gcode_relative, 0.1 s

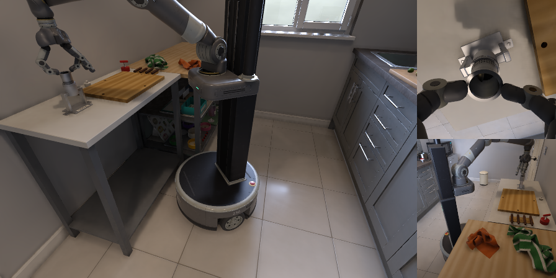R 708 -105 1033, 0 0 -100, -90 -44 0, 40, tips 0 -35 158, 30 100 174, 0 28 160, -30 100 174. Base. Camera 479 989 1315, -32 -76 -56, -93 38 1

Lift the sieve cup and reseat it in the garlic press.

G91 G1 X-0.9 Y-0.4 Z4.8 A0.6 B-0.9 C0.0 S25.4
